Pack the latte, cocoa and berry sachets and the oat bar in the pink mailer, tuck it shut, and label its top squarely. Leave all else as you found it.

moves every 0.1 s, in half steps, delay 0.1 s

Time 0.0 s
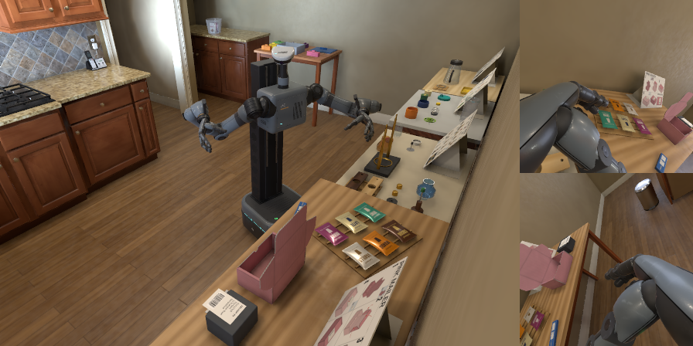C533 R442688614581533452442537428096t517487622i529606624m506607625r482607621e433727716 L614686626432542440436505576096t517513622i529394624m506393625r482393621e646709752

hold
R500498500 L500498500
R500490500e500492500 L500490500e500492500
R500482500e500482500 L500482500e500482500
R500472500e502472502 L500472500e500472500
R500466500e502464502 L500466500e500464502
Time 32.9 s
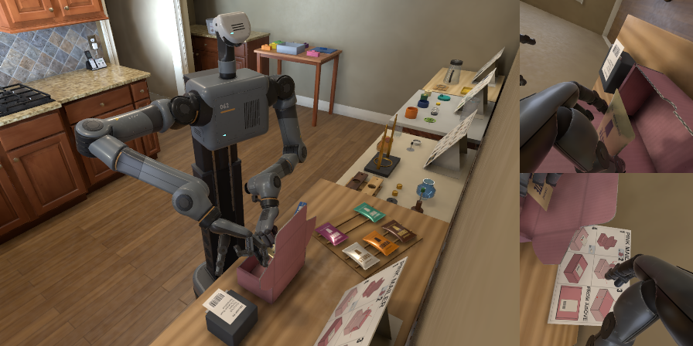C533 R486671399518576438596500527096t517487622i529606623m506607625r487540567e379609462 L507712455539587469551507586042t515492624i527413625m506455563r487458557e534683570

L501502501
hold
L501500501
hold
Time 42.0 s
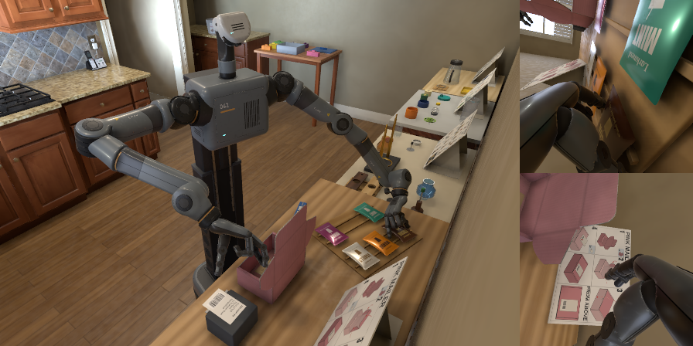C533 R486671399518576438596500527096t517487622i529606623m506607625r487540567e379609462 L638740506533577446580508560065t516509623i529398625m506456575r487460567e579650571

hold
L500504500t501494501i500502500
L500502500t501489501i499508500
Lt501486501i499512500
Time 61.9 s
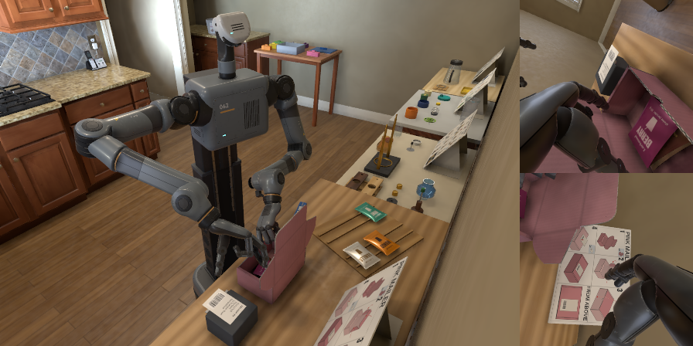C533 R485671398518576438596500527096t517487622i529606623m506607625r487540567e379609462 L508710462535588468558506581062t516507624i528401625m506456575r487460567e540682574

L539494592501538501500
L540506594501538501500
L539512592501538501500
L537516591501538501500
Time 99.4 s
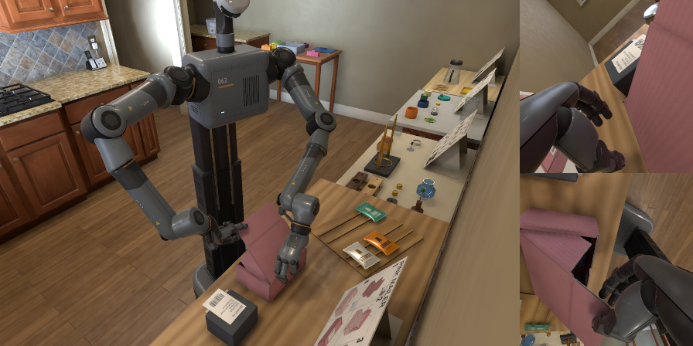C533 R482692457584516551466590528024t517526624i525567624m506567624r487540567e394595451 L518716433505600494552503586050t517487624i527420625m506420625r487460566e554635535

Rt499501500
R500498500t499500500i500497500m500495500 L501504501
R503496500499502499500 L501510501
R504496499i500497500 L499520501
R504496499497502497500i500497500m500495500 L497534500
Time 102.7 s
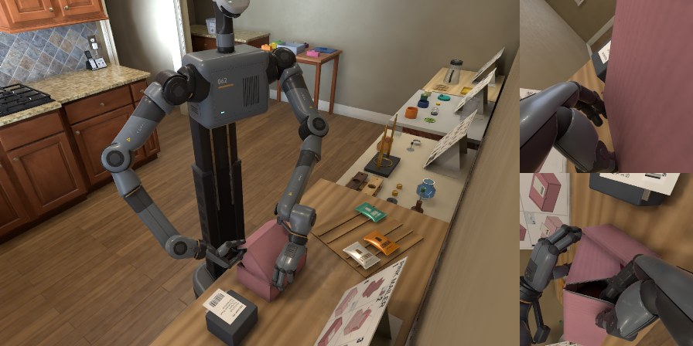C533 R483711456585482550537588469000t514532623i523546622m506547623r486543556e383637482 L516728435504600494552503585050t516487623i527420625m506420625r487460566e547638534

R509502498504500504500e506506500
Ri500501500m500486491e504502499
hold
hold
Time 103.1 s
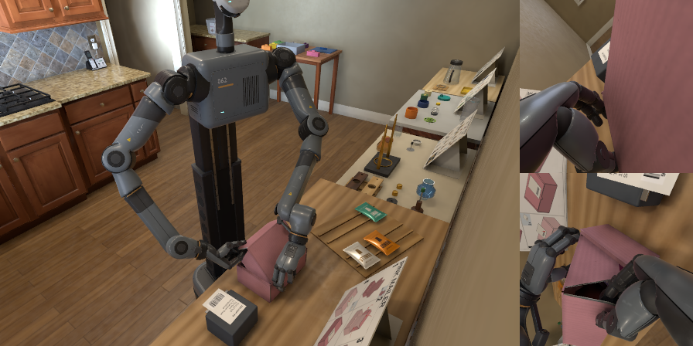C533 R484711455585483550535589470000t514532623i523545621m506547623r486543556e383638482 L516728435504600494553503585050t516486623i527420625m506420625r487460566e547638534

hold
R504504502508500509500t504513496m500492495
R503508503515500516500t500499500i500499500m500499500e499492490
R503508503520502522500i500501500m500501500
R503508503524504526500t501500500i500502500m500502500 Lt505499501
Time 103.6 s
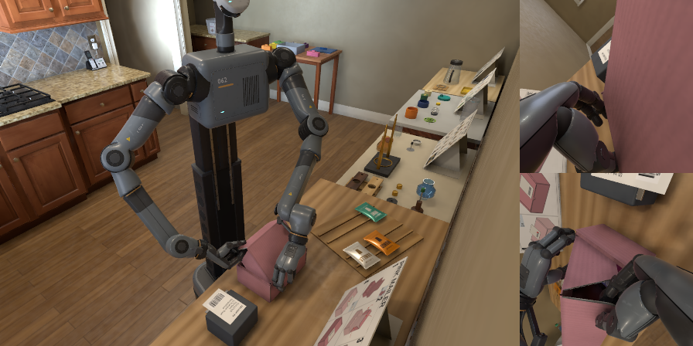C533 R483712455586486549530592474000t514529623i523545621m506547623r486543556e383637481 L516728435504600494553503585050t517487623i527420625m506420625r487460566e547638534

R504506502527506529500t501501500i500504501m500503500
R504506502526508528500t501501500i500505501m500503500
R504506502522508524500t503500499i501512502m500511500r500499504 Lt504498500
R506504500516506518500t505502499i501512502m500514500r500499505
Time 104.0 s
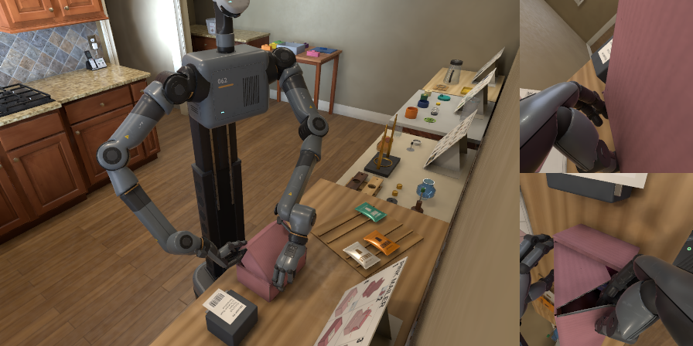C533 R484714456590495543511599490008t512525624i524548622m506551623r486543556e383631475 L516728435504600494552503585051t518488624i527420625m506420625r487460566e547638534

R506502500514506515500t506503500i501510503m500515501r500500506
R504502499514508515500t506504500i501506502m500506501r500499506 Lt503498500
R503504500516508515500t504508500i500503501m500498501r500499505
R503504497515508513500t503514498i500498499m500493499r500499502 Lt502499500
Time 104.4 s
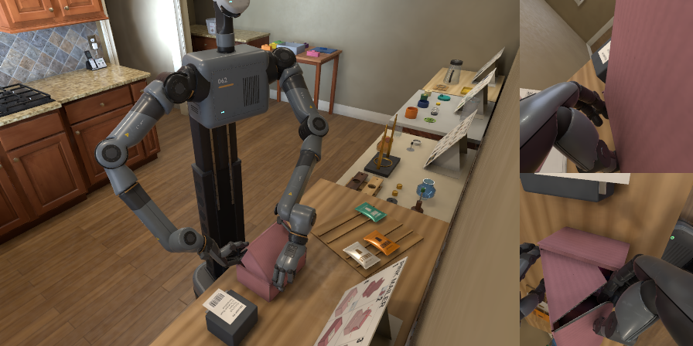C533 R484715456592501538499600500021t515524623i525559624m506565624r487542563e384628471 L516728435504600494552503585050t518487624i527420625m506420625r487460566e547638534

R504504496515506513500t502519495i500495498m500491497r500500497
R503506497516506515500t502518495r500500497
R504504499515508513500t503511497m500495499r500500497
R506504497516508512500t504506499i500499500m500497500r500500497 Lt502498500
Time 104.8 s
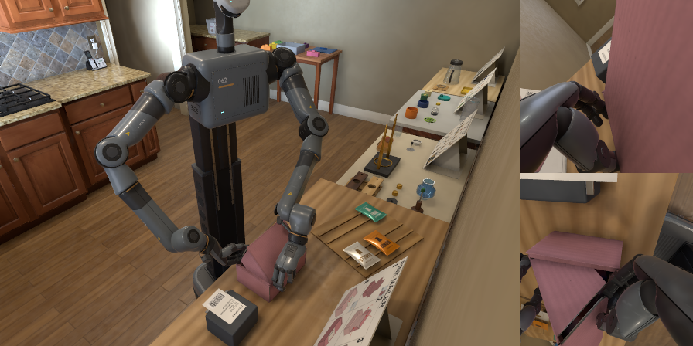C533 R485715455594506534490599511008t513533622i524556623m506559623r487541563e386625468 L516728435504600494552503585050t518487624i527420625m506420625r487460566e547638534

R506504497518508513500t505504500i500501501m500498500
R507504496518508513500t505502500i500502501m500499500r500500497 Lt502498500
R509504498516508515500t506501501i500502501m500501500r500501498
R509502498516508515500t507500500i500502500r500501500
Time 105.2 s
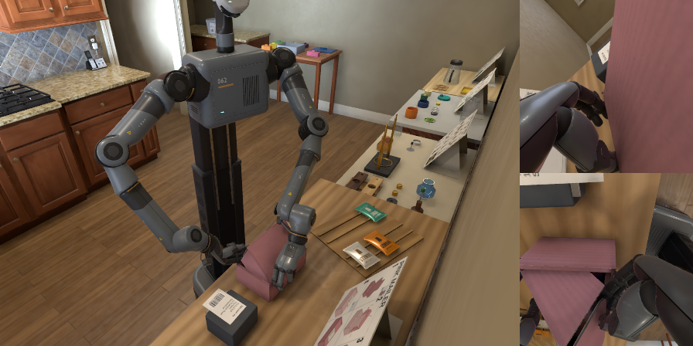C533 R485716455595510530483596522008t510532622i524557624m506558624r487541560e388623465 L516728435504600494552503585050t517487624i527420625m506420625r487460566e547638534

R507502499516508512500t507500501r500500502
R506500497516508512500t504502500i500499500m500499500r500499503
R503500497516508512500i500504501m500503501r500499503
R503498497516508512500r500500503 Lt502499500
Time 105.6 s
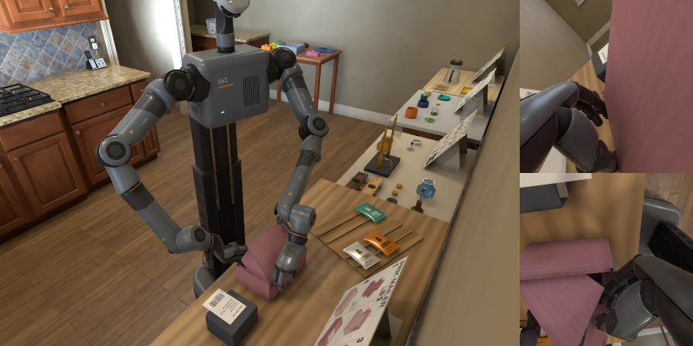C533 R486716455595516526476591534012t514530623i525558624m506559624r487541560e390622462 L516728435504600494552503585050t517486624i527420625m506420625r487460566e547638534

R503498500518508511500t503500501i500504501m500504501r500500505
R503496500518508511500i500502500
R500496503518508511500t503499501 Lt501499500
R498492504516506512500
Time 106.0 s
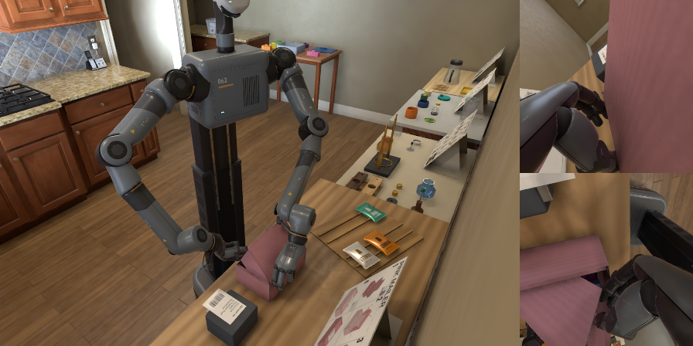C533 R486716455595520523471584546014t515531624i525562625m506562625r487541565e392620460 L516728435504600494552503585050t517486624i527420625m506420625r487460566e547638534

R495492507516506512500t503500500
R494492508518508511500 L497500500
R491484511522508512500 L499498499
R485478514526508514500t502500500e500474489 L502492496
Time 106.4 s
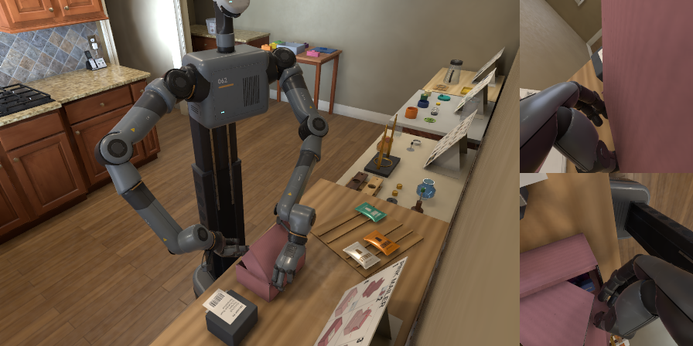C533 R485714456595525521468575557015t517531624i525562625m506563625r487541566e392618459 L516728435503600494552503585050t517486624i527420625m506420625r487460566e547638534

R488476514524508511500 L506470495
R491480511515508508500 L507446496
R494486508510506505500 L503428503t499501500
R496492504506502503500 L492420512
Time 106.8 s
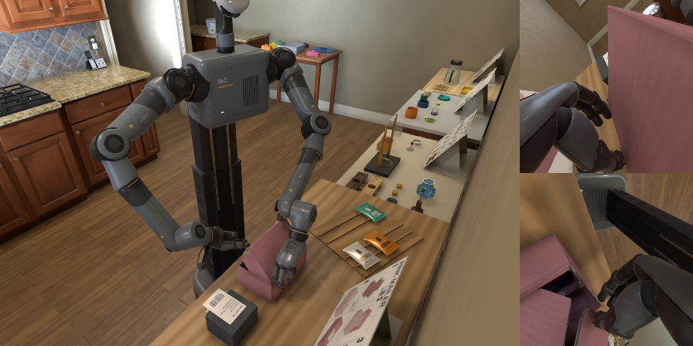C533 R482710459594529519466563570015t518531624i525562625m506563625r487541566e392613457 L516722434504600494552503585049t518486624i527420625m506420625r487460566e550637535

R499496501t500499500 L479430530501500501500e547486527
L467446547503500503500
Rt499499500 L460460554
L461468552504500504500
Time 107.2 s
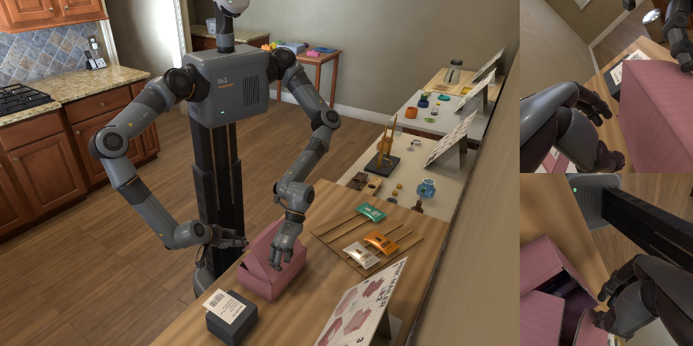C533 R482709459594530519466561572015t518531624i525562625m506563625r487541566e391612457 L512707440503600494552503585050t517486624i527420625m506420625r487460566e560635541

R501500501 L470478541
L481486526
L490496512
Rt500499500 L496500504
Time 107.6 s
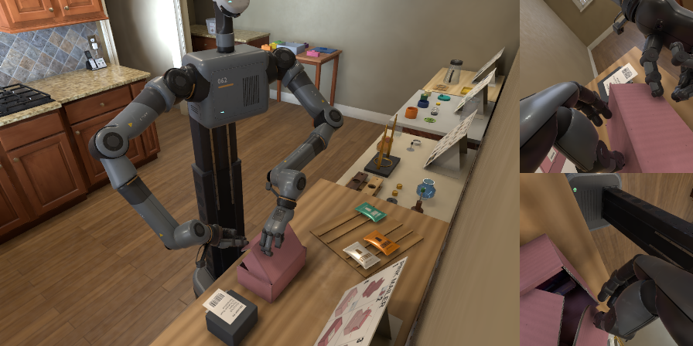C533 R482709459594530519466561572015t517531623i525562625m506563625r487541566e391612457 L506702449501600496552503586050t517486624i527420625m506420625r487460566e563637547

hold
Li500501500
Rt500502500i500497500m500497500
R503502497t500504500i500495500m500495500 L497502503
R504506496501500501500i500495500m500494500 L496504504
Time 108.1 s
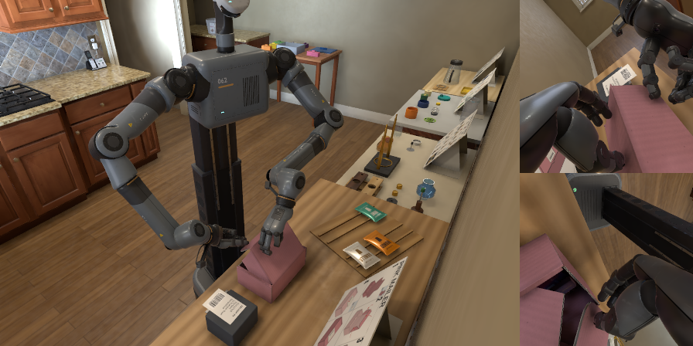C533 R482709459594530519466561572014t517531623i525562625m506562625r487541566e391612457 L505702450501600496552503586050t517486624i527420625m506420625r487460566e563637548

R509512492504500502500t500504501 L494506505
R512516489508500503500t501501500i500498499m500498499 L494508505
R515516486510502505500t501507498i500495498m500496498r500500499 L496508504
R516512485511504506500t501499500i500499500m500500499r500500501 L496506504
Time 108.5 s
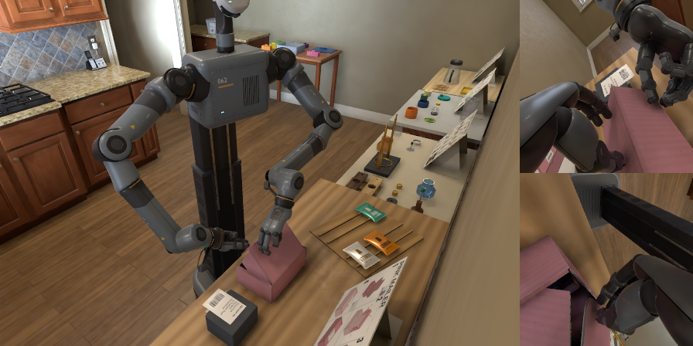C533 R483711458593530520465558574002t516538623i524557625m506557625r487541566e394615456 L504703450501600496552503586050t517486624i527420625m506420625r487460566e562638548

R513512488510506505500i500501501m500501501 L494508505i500501500
R510512493510506505500t501495502m500502501 L493510507500502497500
R504512496508506503500t500494502 L488514511497502494500
R501512499508504503500t500494502 L485516514493500490500
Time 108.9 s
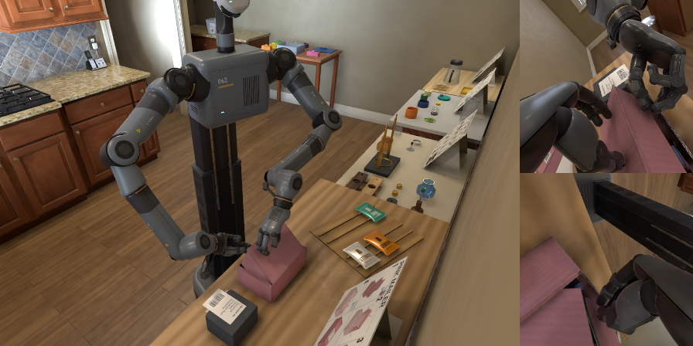C533 R486714456593532520466550579000t517541622i524556625m506556624r487541567e398618456 L503704451502600496552503585050t517486624i527420625m506420625r487460566e562639548

R497512503508504503500t500493503 L484520515492500488500
R495512507508506503500t500492503 L484522515491500487500i500502500
R493516510506506503500t499492502 L482524516488502487500
R491516508504504502500 L482528516488502487500
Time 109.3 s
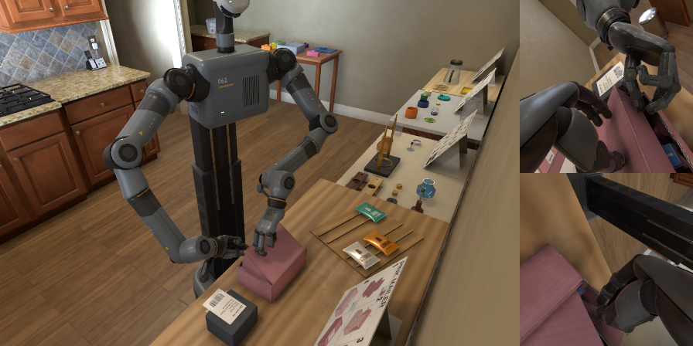C533 R485717456592534518467544583001t518539624i524557625m506557624r487541567e399621456 L501707453510599489552504585050t516486624i527420625m506420625r487460566e558643552

R485506511t498493501 L484532515488500484500
R478496512 L485534514488500484500
R467486506t498494501 L488534514488500484500t502500500
R458480498t498494501 L490534512489500485500
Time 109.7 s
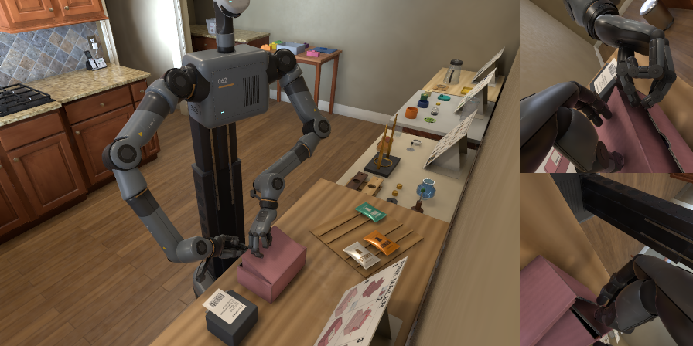C533 R482719459592534517468542585003t518537624i524557625m506557624r487541567e397621458 L498712455520596480553507585050t515486623i527420625m506420625r487460566e553649556

R450472487t499499500 L494530508491500487500
R446466474t500504499 L494530505492500491500i500499500
R452462465 L496524504495500494500t503501501
R459466464t501504499 L498520504
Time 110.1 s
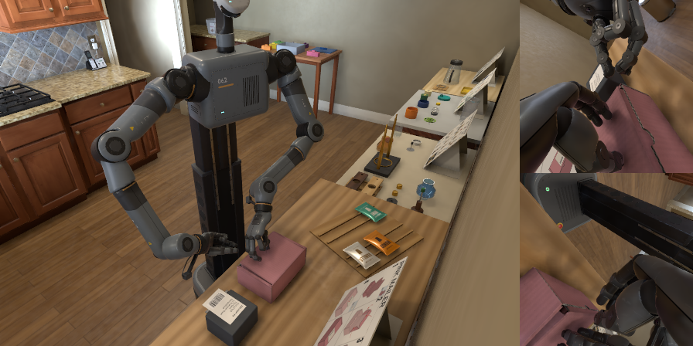C533 R472713456592534517469543585007t516533624i524557625m506557624r487541567e391615458 L496718457529592473553508584049t516486623i526421625m506420625r487460566e547654559

R472472469 L500514503
R483480478 L501510501t502501500
R492490488 L503510500t503501500
hold
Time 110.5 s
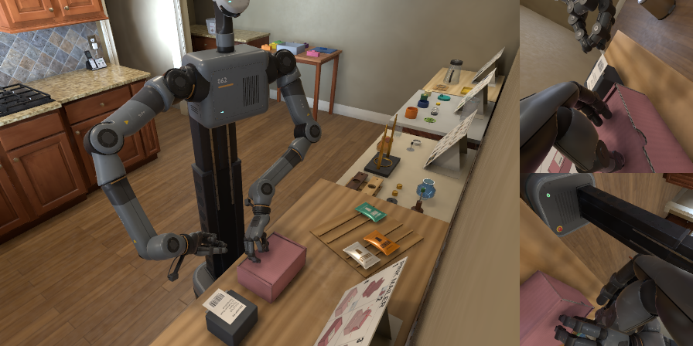C533 R465707449592534517468543585003t517536624i524557625m506557624r487541567e387610459 L496721457530591472554508584050t516486624i527420625m506420625r487460566e545654560

Lt504501500
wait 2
Lt505500500
hold
R503502500
Lt505500501
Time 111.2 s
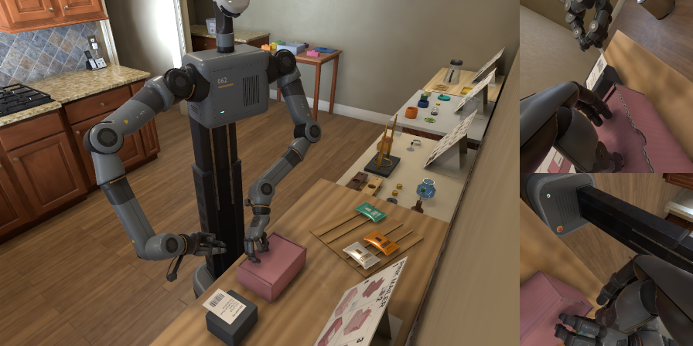C533 R464707449592534517468543585003t517537624i524557625m506557624r487541567e387610459 L496721457530591473554507584050t516487623i527420625m506420625r487460566e545654560

R501500499 Lt506500501
hold
hold
R499502496496502501500t500495500i501506500m500506500 L504498502t502495500i500505500m500505500
R495504491491504502500t500489500i501511500m500511500 L504486502t501495500e516494499
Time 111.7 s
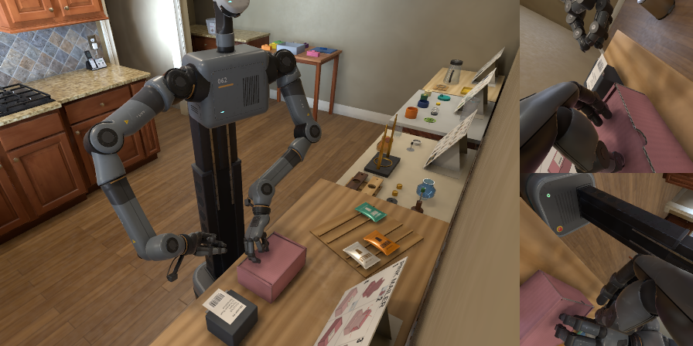C533 R465707449592534517468543585003t517537624i524557625m506557624r487541567e388610459 L496721457530591473554507584050t516487624i527420625m506420625r487460566e545654560

R489508485483506505500t500484500i502516500m500516500e490482501 L506460500t499495500i500505500m500505500
R487510480476510506500t500486500i501514500m500514500e486474502 L513438505500500503500t499496500i500505500m500505500
R484512477470512506500e480476508 L543444517504496507500t499496500
R483514478469512507500e478482512 L575464531508494512500t500496500
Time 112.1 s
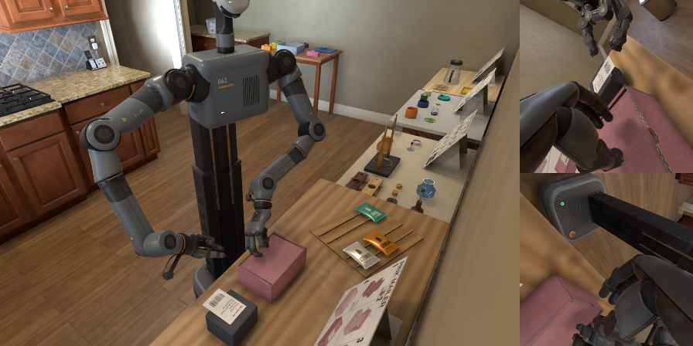C533 R463708445592538509471552581032t517523624i526571625m506571624r487541567e385606459 L497713458529592473554508584039t517481624i526426625m506426625r487460566e551652560

R484514477467512509500m500501500 L592474538509494516500t500495499i500503499m500503499
R484516474467512509500 L596480539509494516500t500499500i500501500m500501500
R484516474467512509500 L592486538509494513500
R483516475467512509500 L581486532508494512500t500501500m500499500
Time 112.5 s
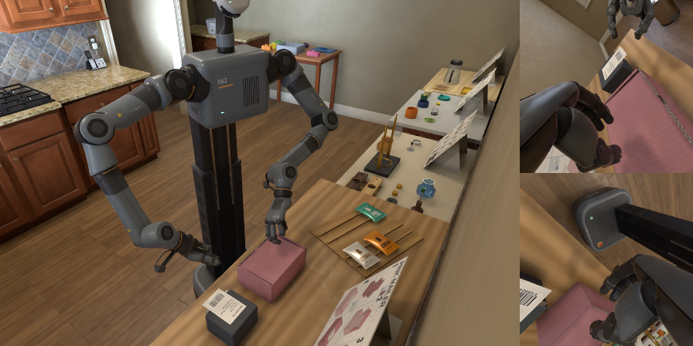C533 R459712440590543491474568569040t517519624i526575625m506575624r487541567e381603461 L515707465521596480549508587030t517477623i526430624m506430624r487460566e565645569

R483516475467512509500 L561490522508496509500
R481516474469512507500 L538494514505498506500
R483518475469512507500 L518498508
R484518477469512507500
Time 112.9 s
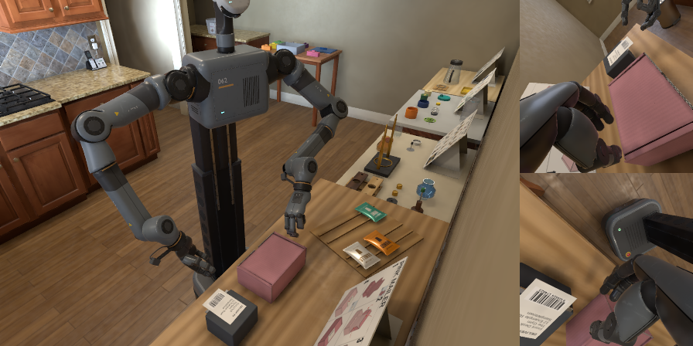C533 R456715433586544473475581552040t517519624i526575625m506575624r487541567e378603464 L528705471514598485546507588032t517478623i526429625m506429624r487460566e574637576

R485518475467512509500
R484516474467512509500
R485516478469512507500
R487516480473510506500
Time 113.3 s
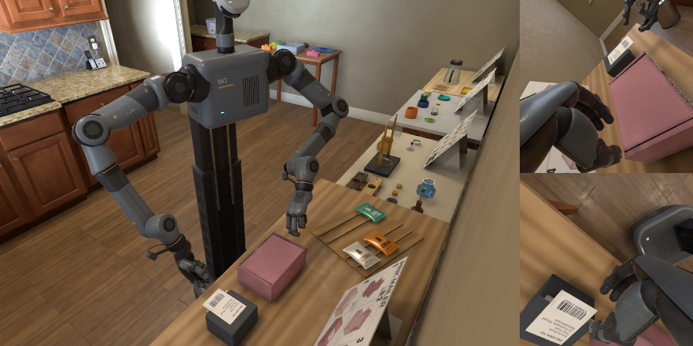C533 R452719427580540456474590534040t517519624i526575625m506575624r487541567e375608468 L529705471514598485546507589032t517478623i526429625m506429624r487460566e574636576

R489512485480508505500
R492506488487506504500
R496504496493504501500
hold
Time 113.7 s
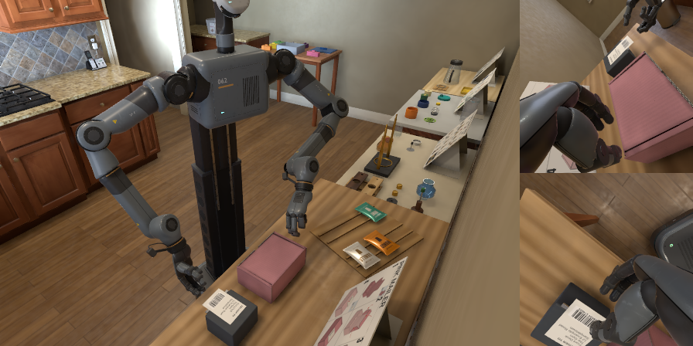C533 R450721423576535445472594521040t517519624i526575625m506575624r487541567e373614473 L529705471514598485546507589032t517478623i526429625m506429624r487460566e574636576

hold
hold
R507502499t500506500i499494500m500495500
R513506496t500512500i499489500m500489500
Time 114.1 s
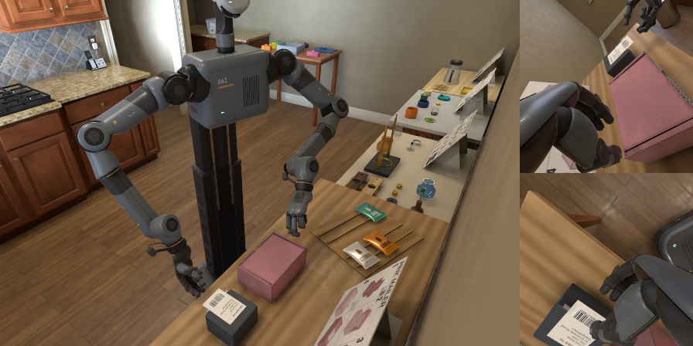C533 R450722423576534444472594520040t517519624i526575625m506575624r487541567e373614474 L529705471514598485546507589032t517478623i526429625m506429624r487460566e574636576

R522508491t500512500i499488500m500488500
R525510485t500503500i500498500m500499500
R528512483t501511497i500494498m500495498r500500498
R526512481t500502500i500497500m500497500r500499500
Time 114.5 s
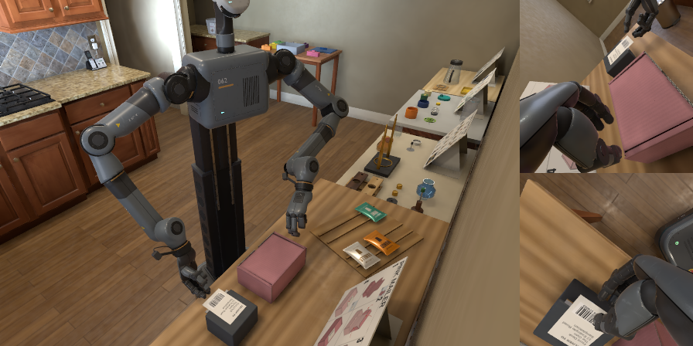C533 R454724421576534444473594520020t517529624i525565625m506566624r487541567e376616471 L529705471514598485546507589032t517478623i526429625m506429624r487460566e574636576

R520510484t501507498i499494499m500494499r500500499
R515506489t501514495i499491497m500492497r500500497
R509504495t500499500i500499500m500501500r500500501
Rt500504499i500498499m500498499r500500499
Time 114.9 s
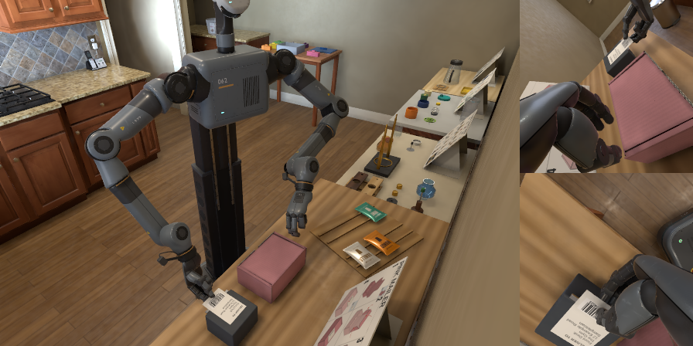C533 R459725417576534444472594520001t518541620i524557623m506558622r487541565e380619468 L529705471514598485546507589032t517478623i526429625m506429624r487460566e574637576

Rt500502500i500499500m500499500r500500497
Rt500504499i500498500r500500497
Rm500498500r500500497
Rt499490503i501506502m500504502r500500504
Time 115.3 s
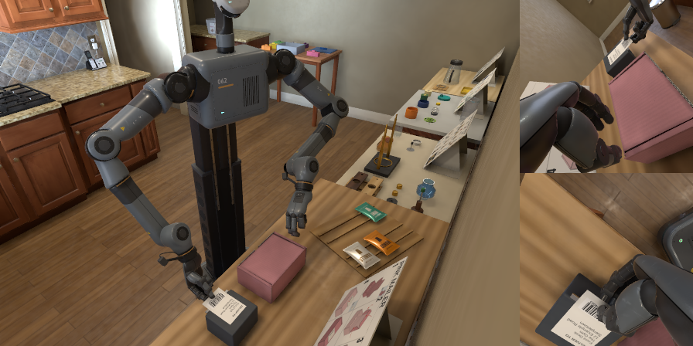C533 R459726417576534444472594520000t518541621i524557623m506558622r487540563e381619468 L528705471514598485546507589032t517478623i526429625m506429624r487460566e574636576

Rm500502502
Rt499492503m500499502
Ri500502501
Rm500496501
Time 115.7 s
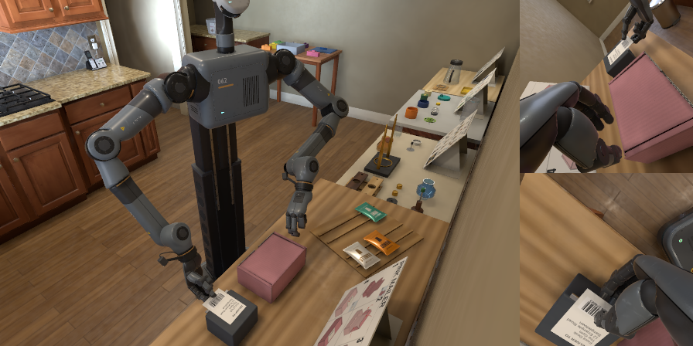C533 R458726418576534444472594520012t516532624i525562625m506558624r487540567e381619468 L528705471514598485546507589032t517478623i526429625m506429624r487460566e574636576

Rm500496501
Rm500495500
Rt501504499i500497499m500499499
Rt501507499i500496499m500499499r500500498
